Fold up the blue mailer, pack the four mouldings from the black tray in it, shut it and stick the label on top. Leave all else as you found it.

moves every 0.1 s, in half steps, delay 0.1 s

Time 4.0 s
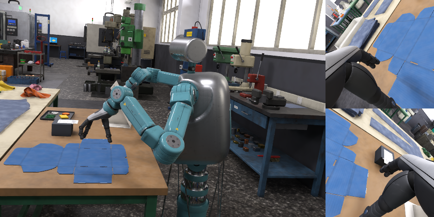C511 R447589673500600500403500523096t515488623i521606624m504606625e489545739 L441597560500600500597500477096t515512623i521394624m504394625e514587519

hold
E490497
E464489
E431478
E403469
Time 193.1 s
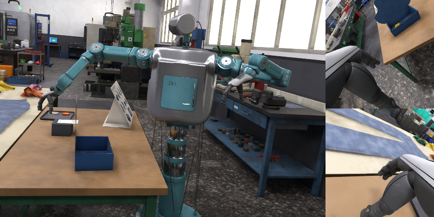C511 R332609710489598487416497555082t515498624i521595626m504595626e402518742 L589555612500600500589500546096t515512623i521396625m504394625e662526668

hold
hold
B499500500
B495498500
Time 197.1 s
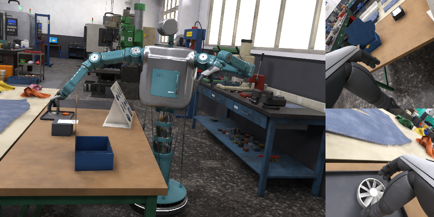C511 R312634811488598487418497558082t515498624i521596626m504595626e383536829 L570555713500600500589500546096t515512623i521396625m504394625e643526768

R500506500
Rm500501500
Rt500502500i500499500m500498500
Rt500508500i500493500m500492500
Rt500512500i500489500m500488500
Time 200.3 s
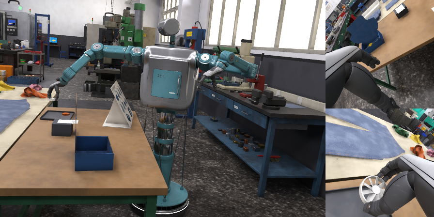C511 R314608799488598487418497558061t515509624i521585625m504585625e385519833 L572555701500600499589500546096t515512623i521396625m504394625e645526759

B551523499
B555525500
B559526499
B561527499
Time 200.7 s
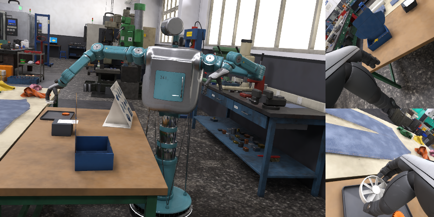C511 R319608775487598487419497558061t515509624i521585625m504585625e389519810 L577555677500600500589500546096t515512623i521396625m504394625e650526735

B562528499
B561528500
B559527499
B555525499
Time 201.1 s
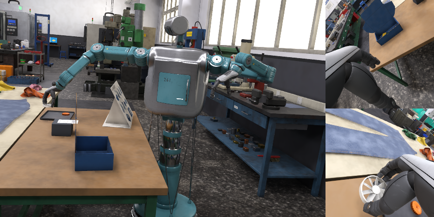C511 R325608746487598487419497558061t515509624i521585625m504585625e395519781 L583555647500600500589500545096t515512623i521396625m504394625e655526706

B551523499
B545520500
B539517500
B531514500
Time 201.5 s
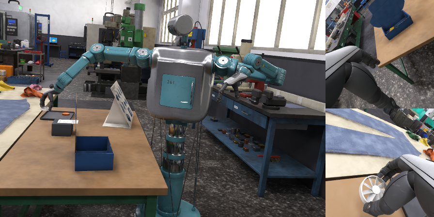C511 R330608723487598488419497558061t515509624i521585625m504585625e400519757 L587555624500600500589500545096t515512623i521396625m504394625e660526681

R499500504 B523511500
B514507500
B506502500
hold
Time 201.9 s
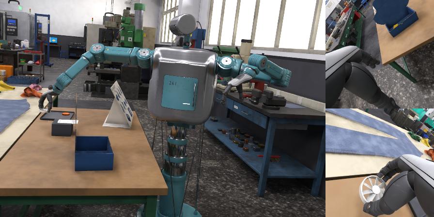C511 R332608714487598488419497558061t515509624i521585625m504585625e403519745 L589555614500600500589500545096t515512623i521396625m504394625e662526670

hold
hold
hold
hold
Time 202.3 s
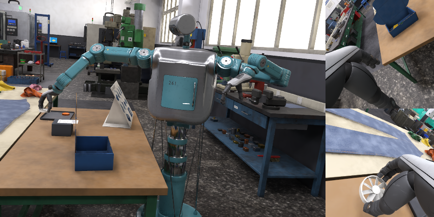C511 R331608714487598487419497558061t515509624i521585625m504585625e402519745 L589555615500600500589500545096t515512623i521396625m504394625e662526670

hold
hold
R541500478500490500500
R584502455500482500500
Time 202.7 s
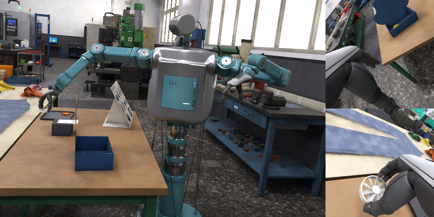C511 R332608714487598487419497558061t515509624i521585625m504585625e402519745 L589555614500600500589500545096t515512623i521396625m504394625e662526669

R602502447500478500500
R600502446500476500500t500519498
R600504446500476498500
R600504446500478498500
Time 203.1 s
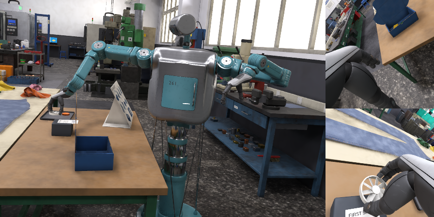C511 R353608703489598486410496543061t515509624i521585625m504585625e404515749 L589555614500600500589500545096t515512623i521396625m504394625e662526669

R600502446498478500500
R600502446498476500500
R600504448500476498500
R600504448500478498500
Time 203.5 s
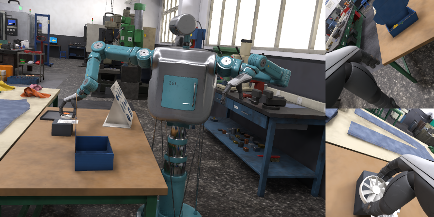C511 R375608691492598484404496528061t515509624i521585625m504585625e403515748 L589555614500600500589500545096t515512623i521396625m504394625e662526669

R600504446500478498500
R598502446500476500500
R593502441500476500500
R585504433500478498500
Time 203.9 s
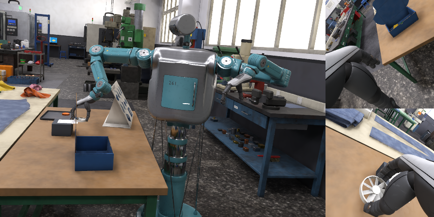C511 R396609680495598483401496511061t515509624i521585625m504585625e402521742 L589555614500600500589500545096t515512623i521396625m504394625e662526669

R576504425500478498500
R567504419500478500500
R557502409500476500500e506546428
R548502399500476500500e509540424
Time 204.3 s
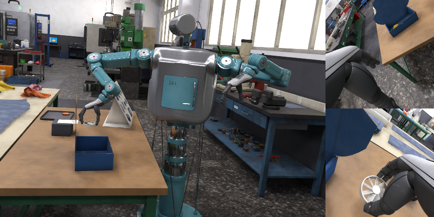C511 R412610664498598483400497495061t515509624i521585625m504585625e402532730 L589555614500600500589500545096t515512623i521396625m504394625e662526669

R543504396498476500500e517540424
R540512398498478498500e521536427
R536520401500478500500
R533532407500478500500
